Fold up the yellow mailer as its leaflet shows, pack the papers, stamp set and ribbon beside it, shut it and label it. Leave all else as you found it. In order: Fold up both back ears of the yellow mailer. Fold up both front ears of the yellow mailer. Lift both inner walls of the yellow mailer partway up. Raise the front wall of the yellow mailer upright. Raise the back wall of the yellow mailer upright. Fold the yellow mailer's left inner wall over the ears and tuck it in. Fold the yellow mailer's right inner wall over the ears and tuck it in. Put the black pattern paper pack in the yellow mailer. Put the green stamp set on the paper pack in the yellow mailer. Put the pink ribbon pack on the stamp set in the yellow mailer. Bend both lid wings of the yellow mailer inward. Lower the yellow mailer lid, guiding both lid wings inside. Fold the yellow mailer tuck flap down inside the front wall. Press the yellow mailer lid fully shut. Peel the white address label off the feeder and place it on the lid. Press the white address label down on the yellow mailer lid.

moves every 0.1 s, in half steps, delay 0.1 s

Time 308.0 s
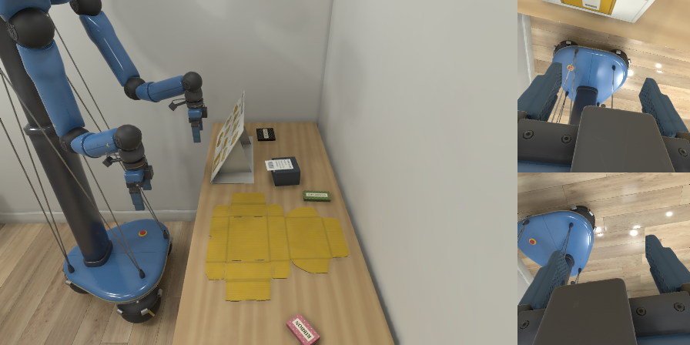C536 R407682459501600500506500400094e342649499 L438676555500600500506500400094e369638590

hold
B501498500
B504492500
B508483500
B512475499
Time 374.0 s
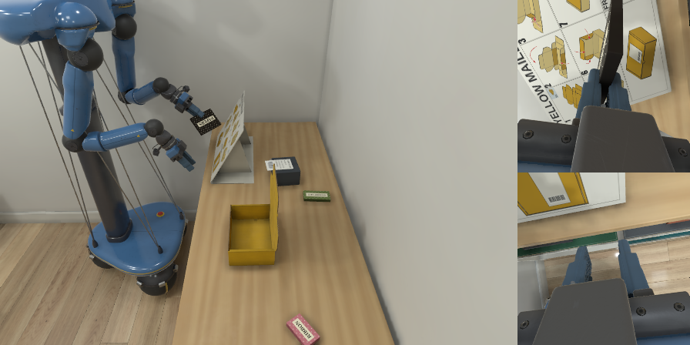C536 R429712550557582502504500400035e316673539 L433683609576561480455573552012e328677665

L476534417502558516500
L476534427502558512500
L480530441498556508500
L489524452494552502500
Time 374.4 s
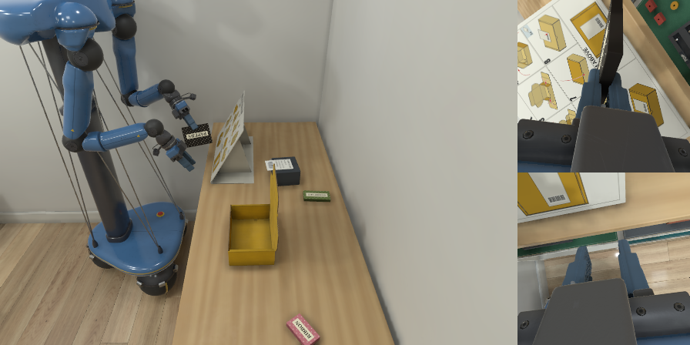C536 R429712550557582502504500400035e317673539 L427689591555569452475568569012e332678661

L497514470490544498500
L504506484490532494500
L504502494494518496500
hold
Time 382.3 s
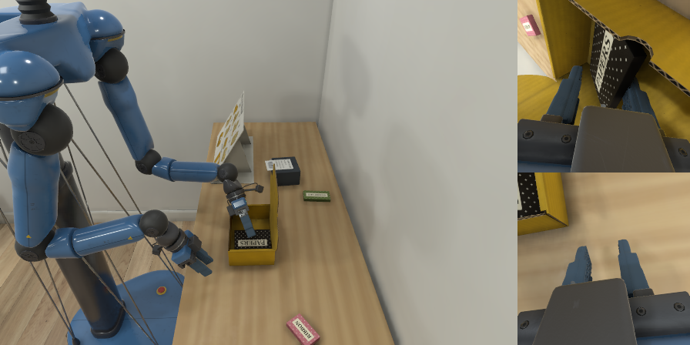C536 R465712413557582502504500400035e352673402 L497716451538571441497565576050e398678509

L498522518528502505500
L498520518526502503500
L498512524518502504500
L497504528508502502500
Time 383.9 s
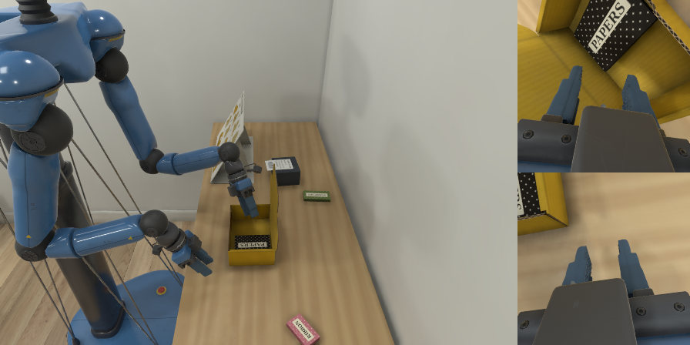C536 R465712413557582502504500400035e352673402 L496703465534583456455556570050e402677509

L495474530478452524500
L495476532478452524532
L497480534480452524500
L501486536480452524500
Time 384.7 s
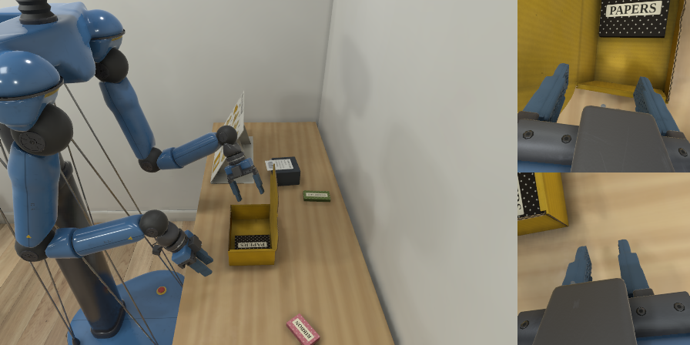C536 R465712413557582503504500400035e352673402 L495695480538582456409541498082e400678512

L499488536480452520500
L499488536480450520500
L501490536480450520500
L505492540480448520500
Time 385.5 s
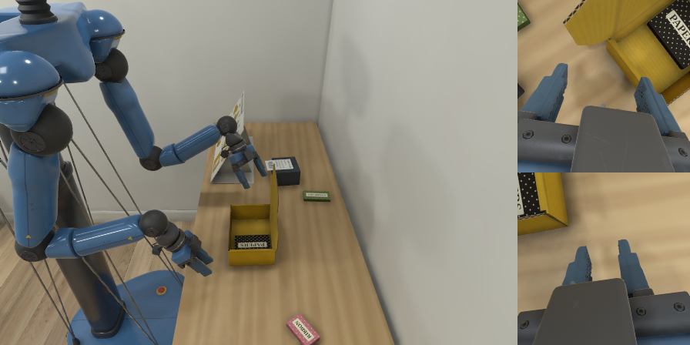C536 R465711413557582503504500400035e352673402 L501693500547582468435508425082e400678515

L554520579498444502500
L559524575498448500500
L581532550498460498500
L602542524496472496500
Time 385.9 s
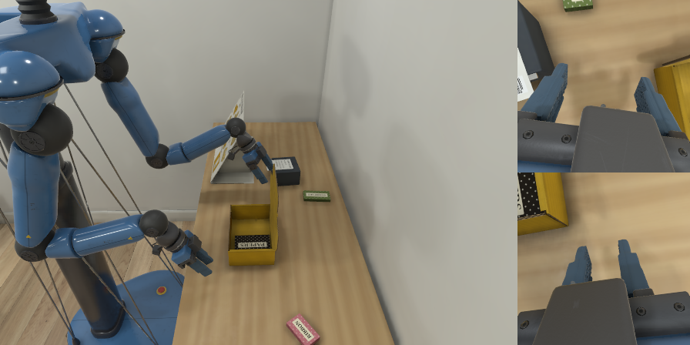C536 R465711413557582502504500400035e352673402 L514699516555583487470504405082e406676516

L614546510496480494500
L616546506496482494500
L612542504496482494500
L606536502498482492500
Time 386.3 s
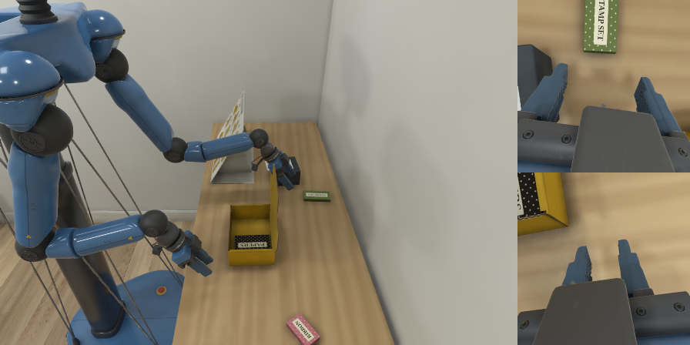C536 R465712413557582502504500400035e352673402 L539709519559581493486501401082e423670517

L588526500500484490500
L568518499500490492500
L538508497500496494500
hold
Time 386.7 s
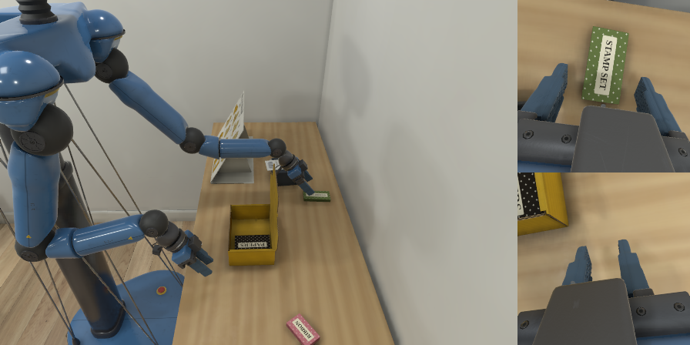C536 R465712413557582502504500400035e352673402 L557715520564577498497500400082e439659517

L500500496500500500500
hold
hold
L500524498
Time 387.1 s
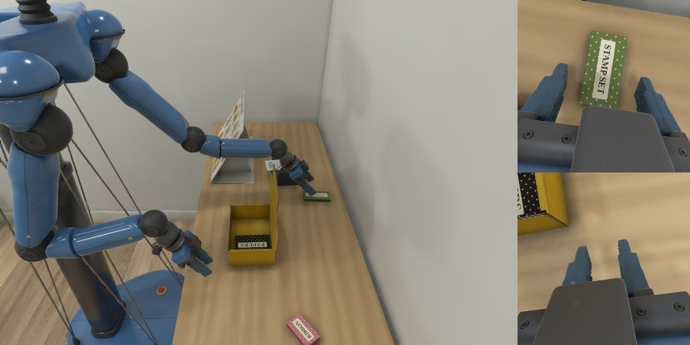C536 R465711413557582502504500400035e352673402 L557715519564577498497500400082e441658516

L498546496500500498500
L498546498
L500536500
L500520500
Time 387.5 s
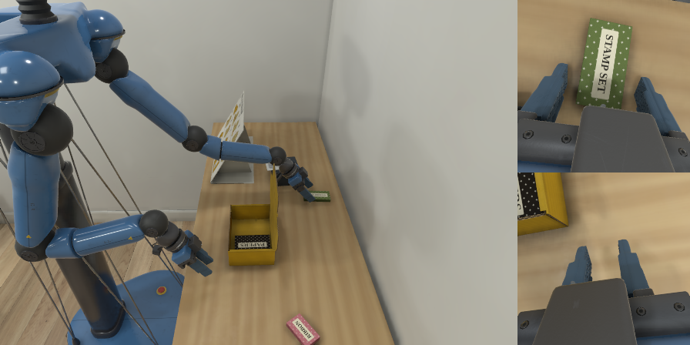C536 R465712413557582502504500400035e352673402 L557723519565576498497500400082e442657516

hold
hold
L498500500500500500472
hold
L500500500
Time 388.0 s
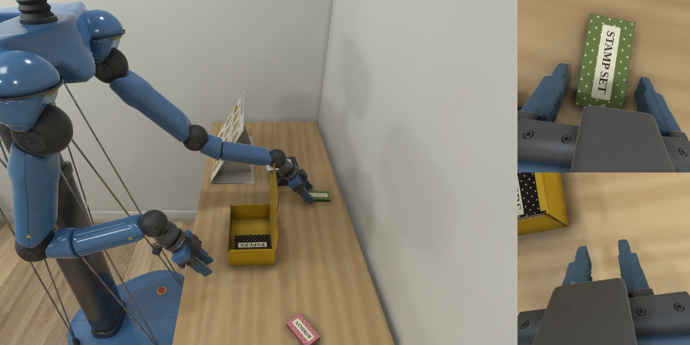C536 R465712413557582502504500400035e352673402 L557725519565576498497500400082e443656516

hold
hold
hold
hold
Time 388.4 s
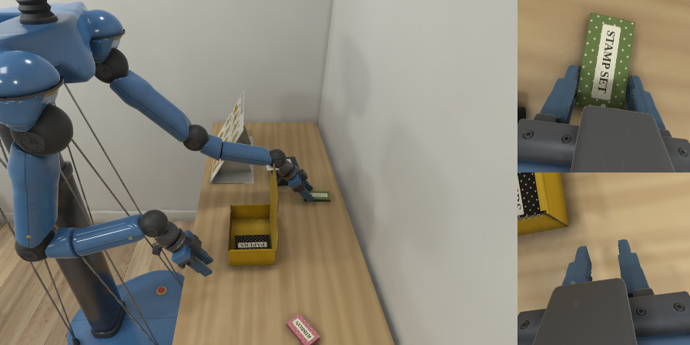C536 R465712413557582502504500400035e352673402 L557725519565576498497500400056e443656516

hold
L482480500498500498500
L462462501496502496500
L434462499496504492500
L414466498496504488500
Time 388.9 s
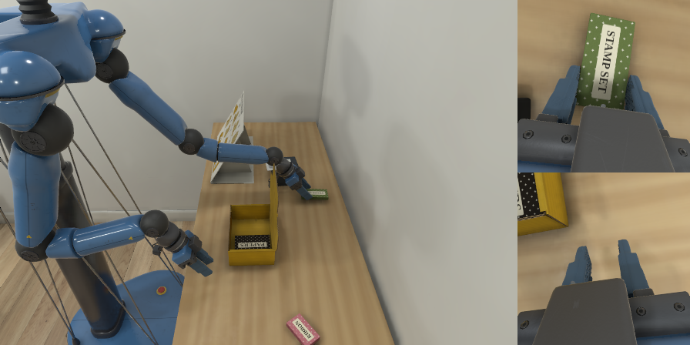C536 R465712413557582503504500400035e352673402 L553721519566575497497499400056e436662517

L400468498494504488500
L394462496492506490496
L390458492492506490500
L390454490492506490500
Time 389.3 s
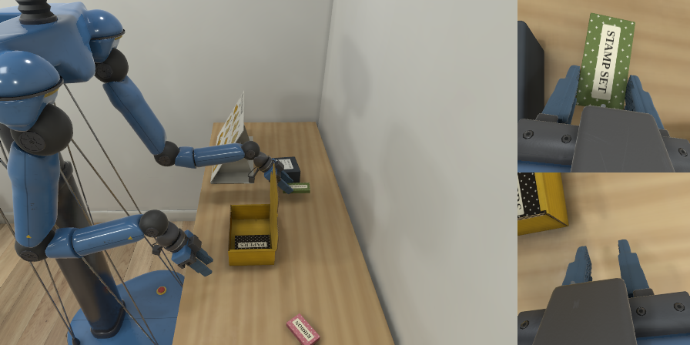C536 R465712413557582503504500400035e352673402 L532713518571570491493495400056e411675516

L390452490488506494500
L390452488486506496500
L392454484486508498500
L394454476486512500500
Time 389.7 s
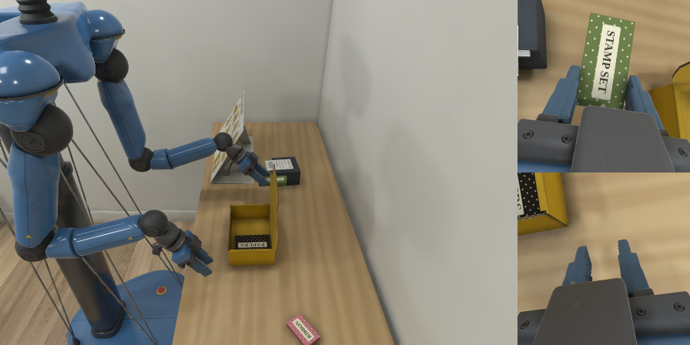C536 R465712413557582503504500400035e352673402 L507703516574565482488487402055e386680515

L415468466492524506506
L447492453504540514500
L473508445510550518500
L489510442512554516500
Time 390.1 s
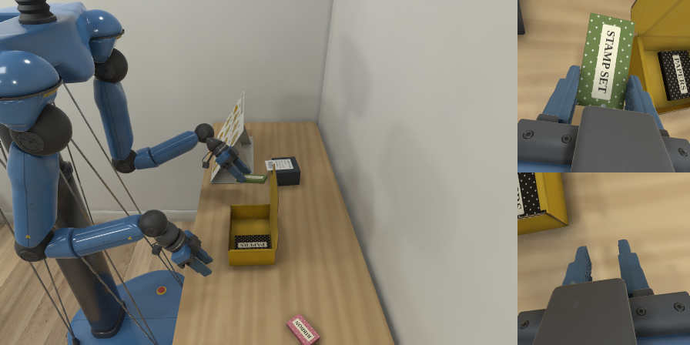C536 R465711413558582502504500400035e352673402 L489697509566568467471482406055e375680513

L499510440510556512500
L509510436510558506500
L517510430510558502500
L521508426508556498500
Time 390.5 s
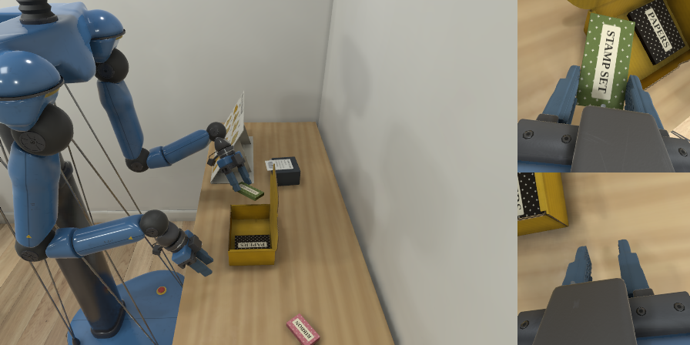C536 R465712413557582502504500400035e352673402 L488699495542576450436486424055e388679515

L518508424506556496500
L516506420504556494500
L518506414502554492500
L520512404500552488500
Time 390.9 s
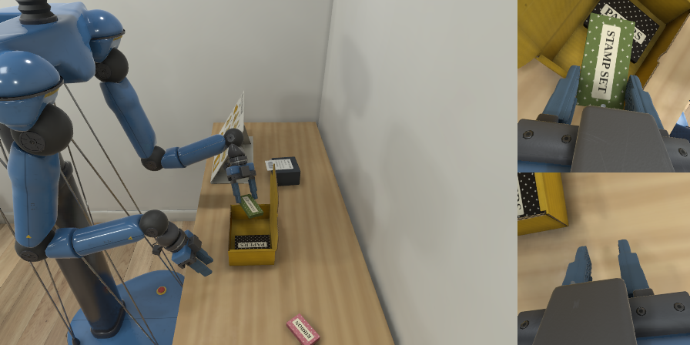C536 R465712413557582502504500400035e352673402 L492701478520578441410491458055e404677514

L518514408498544488500
L510510422498534490500
L505504450498522492500
L502502482
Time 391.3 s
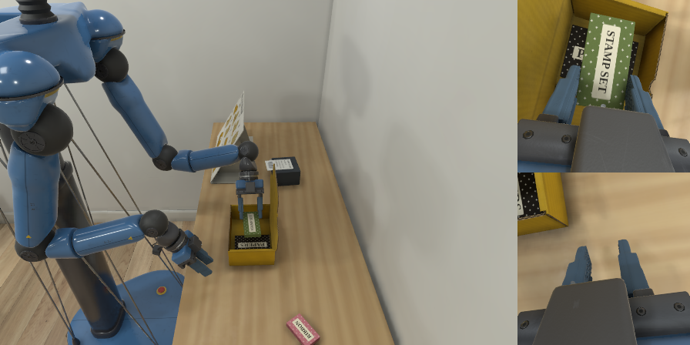C536 R465712413557582502504500400035e352673402 L496704458504577436400499491055e415673508

hold
L500498502
hold
hold
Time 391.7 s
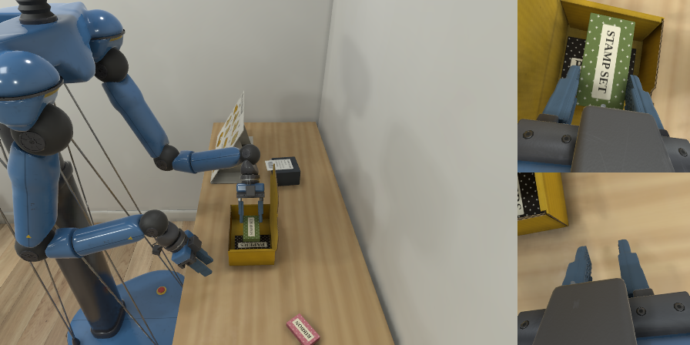C536 R465711413557582502504500400035e352673402 L496704456503577436400500495055e416673508

L500526500
L500552502
L500562502
L502558502500500500500
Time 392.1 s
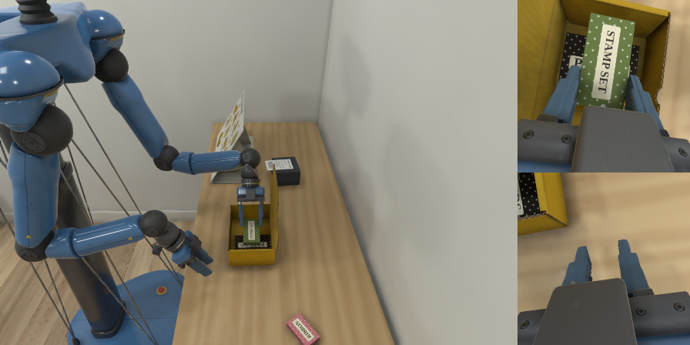C536 R465712413557582503504500400035e352673402 L496710456503577436400500495055e416673508

L502546502
L504532500500500500514
L502516500
hold
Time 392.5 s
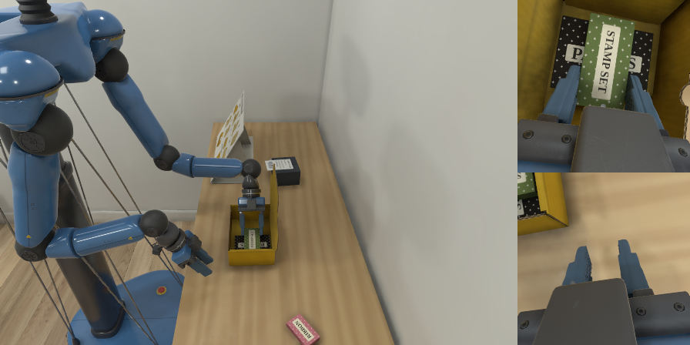C536 R465712413557582502504500400035e352673402 L497721456503576436400500495055e416673508

hold
hold
L500500500
hold
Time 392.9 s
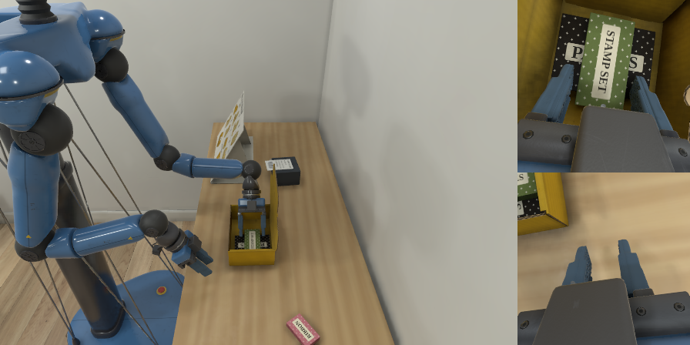C536 R465712413557582502504500400035e352673402 L497721456503576436400500495069e416673508

hold
R522500486502508504540 L500464500
R547502471502518506540 L500428504500498500500
R563504463504526508540 L500418518500482500500
R571506457504530510540 L499424534498464500500
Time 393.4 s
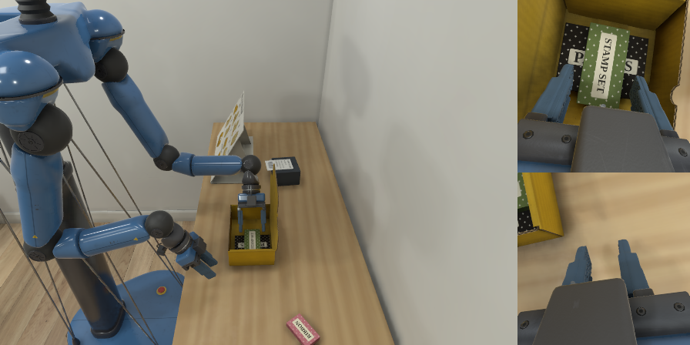C536 R470712410556583500498501400035e359676404 L497713456504577436400500495069e416673508

R577504454504530510532 L493440556498452498500
R579504452504530510500 L489458574498446498500
R579504452504532512500 L488468582498442498500
R579504452504532512500 L490472584498442498500
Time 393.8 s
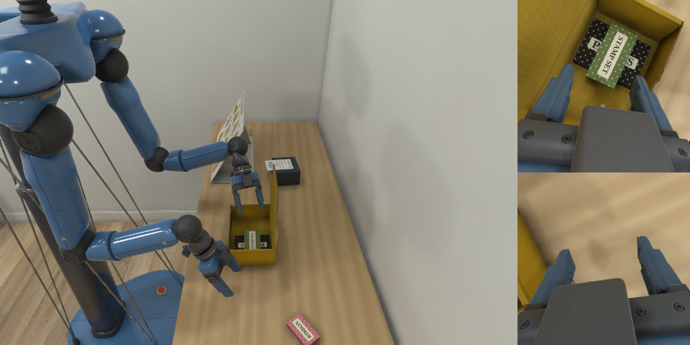C536 R487713400548587491475504403076e380680406 L496700468525576440408501462069e404677511

R579504452504532510500 L490480586498444498500
R577504452504532510500 L488490588498444498500
R577502454504532510500 L486502588498444498500
R579502452504532512500 L486514588498444498500
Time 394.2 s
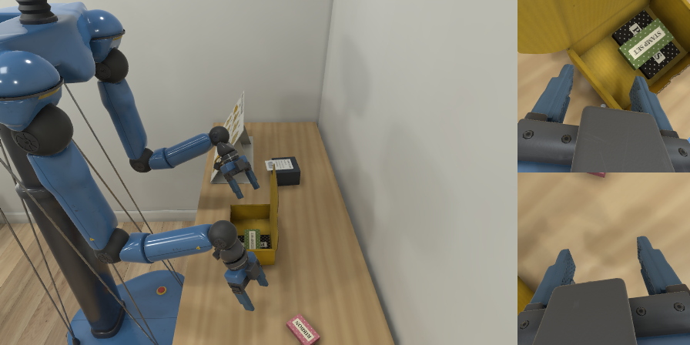C536 R504715389537591484452504413076e404678405 L493696487550574456433501426069e389679514

R579504452504532512500 L484522588500444498500
R577504454504530510500 L484528588500444498500
R571504459504528508500 L484530584500446498500
R563502465504526508500 L486528578500450496500
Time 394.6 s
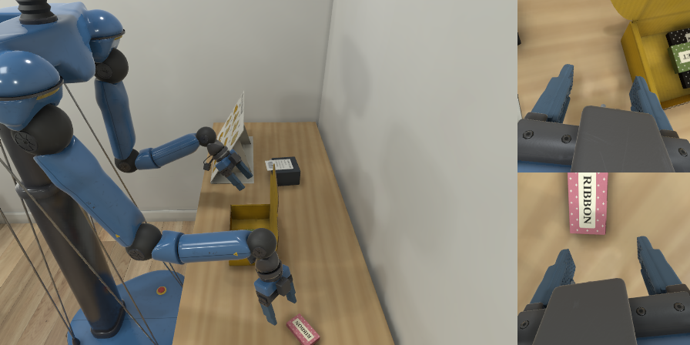C536 R522716378524595480431502427076e429669401 L490700507565573480470501405069e375679513

R551502471504522506500 L487522564500458498500
R538500477502516504500 L489518550500468500500
R522500488502508502500 L493510528500482498500
hold
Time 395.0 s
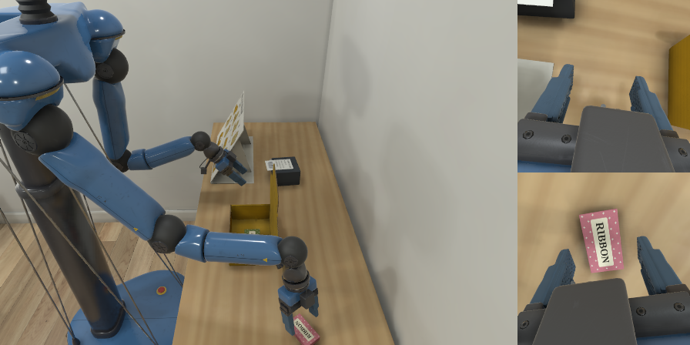C536 R534716371516596479420500440076e445657397 L487705521569572501501500400069e369679512

R498500500500500500500
hold
R500504500
R500522500
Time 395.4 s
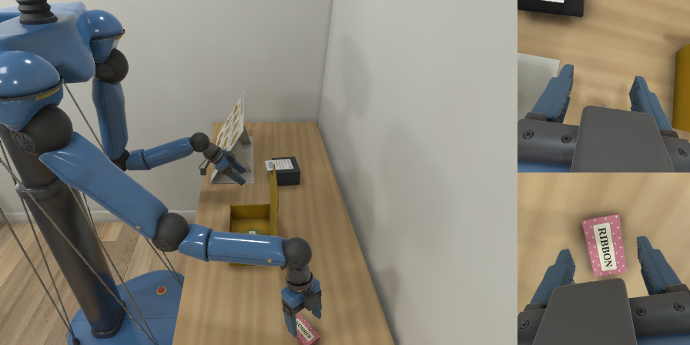C536 R534716371515597479419500441076e447656396 L487705522570572503504500400069e368679512

R498540500500502500500
R496544498
R498538500
R498522500
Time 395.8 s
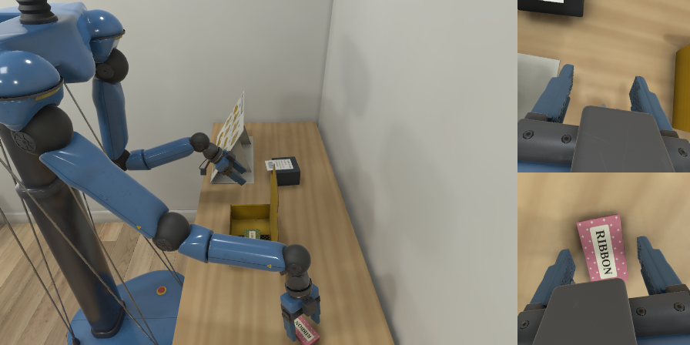C536 R534723371515597479419500441076e447655396 L487705522570572503504500400069e368679512

hold
hold
R500498500500500500472
hold
R500500500
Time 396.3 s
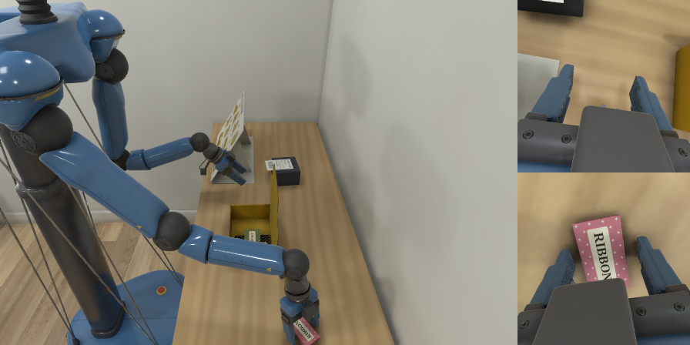C536 R534726371515597479419500441076e448655396 L487705522570572503504500400069e368679512

hold
hold
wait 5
R500498498
hold
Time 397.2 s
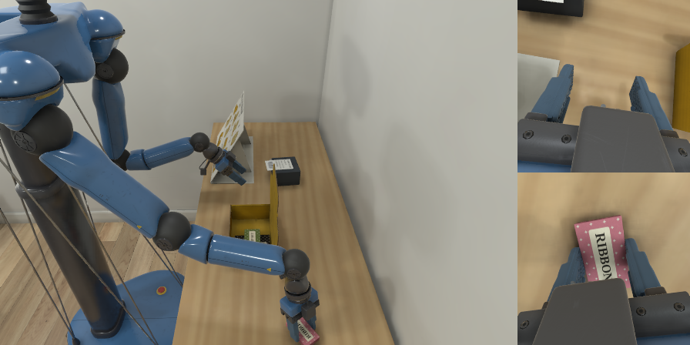C536 R534726371515597479419500441050e448655396 L487705522570572503504500400069e368679512

hold
hold
R492478520502496500500
R481458542506490500500
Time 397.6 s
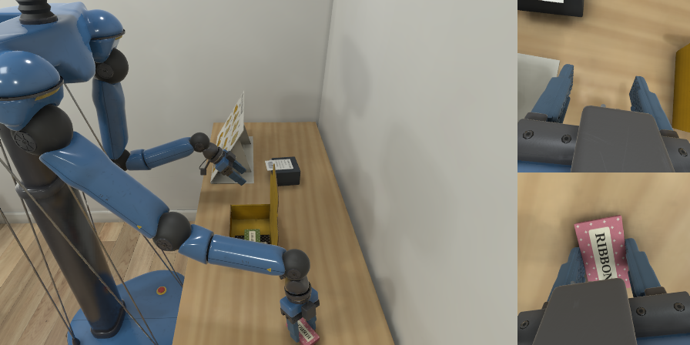C536 R534726371515597479419500441050e448655396 L487705522570572503504500400069e368679512

R461458571510480502500
R442466593514472504496
R430468599516470504500
R422464598516468502500
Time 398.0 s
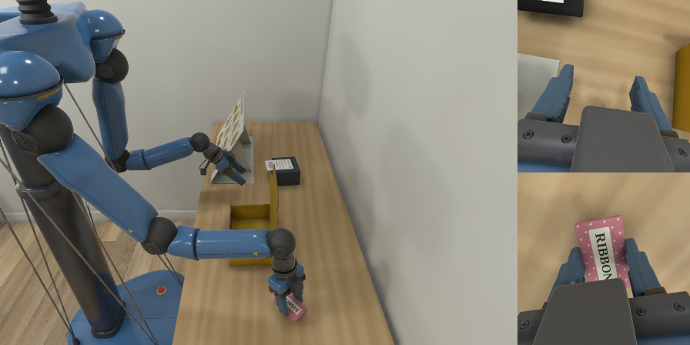C536 R524717388517598490430505429050e437664401 L487705522570572503504500400069e368679512

R414462590514466502500
R410462584512464502500
R418462586508462500500
R430464591500458496500
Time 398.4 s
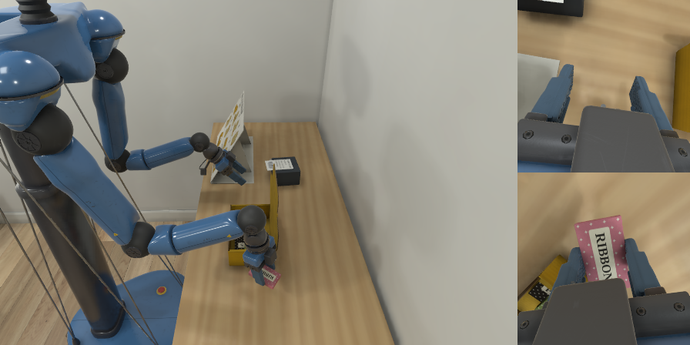C536 R506708407517598504450512414049e421673405 L487705522570572503504500400069e368679512

R454470605492452490506
R478478614486450486500
R492492616484456488500
R496508610486462492500
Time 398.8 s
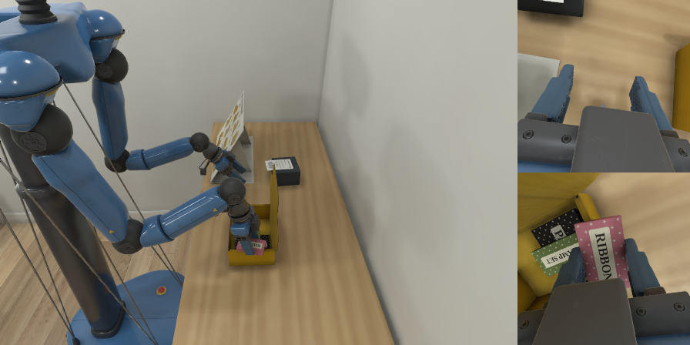C536 R498703431524597503484507401049e412676411 L487705522570572503504500400069e368679512

R498514594490470496500
R497514572494480498500
R497508538498490500500
R498502510
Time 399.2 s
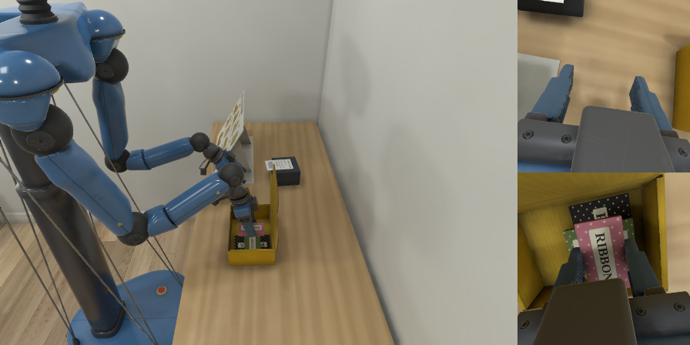C536 R497706449526597500504499400049e413675418 L487705522570572503504500400069e368679512

hold
hold
hold
hold
R500522502
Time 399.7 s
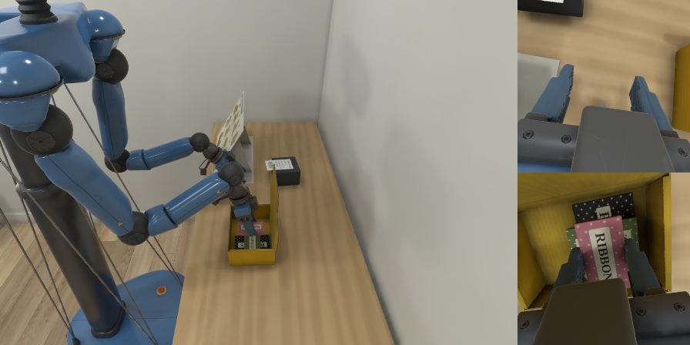C536 R497706450526597501504500400049e413675418 L487705522570572503504500400069e368679512

R500542502502500498500
R500548502
R502544500
R506536500
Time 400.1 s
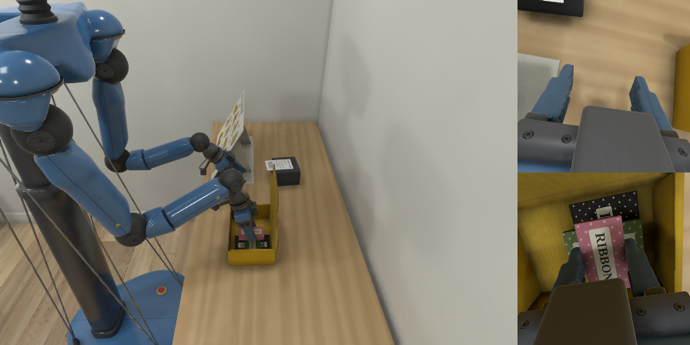C536 R497713450526596501504500400049e411675417 L487705522570572503504500400069e368679512

R506526500500500500514
hold
R500502500
R500500500
